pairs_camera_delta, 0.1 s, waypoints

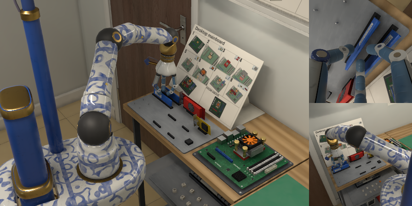R 40 -52 2086, -8 86 51, 82 -23 52, 26, tips 0 -21 146, 18 11 147, -18 10 147. Base. Camera 1212, -4 -82 -57

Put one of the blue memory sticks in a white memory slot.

position x=+1 y=+11 z=+7 rotation rx=+0.2 ry=-0.1 rz=+0.1 grip=-1 thumb thumb_x=+0 thumb_y=-1 thumb_z=+1 index index_x=+0 index_y=+0 index_z=+0 middle middle_x=-1 middle_y=+0 middle_z=+0 | base forward=+0 left=+0 turn_left=+0.0
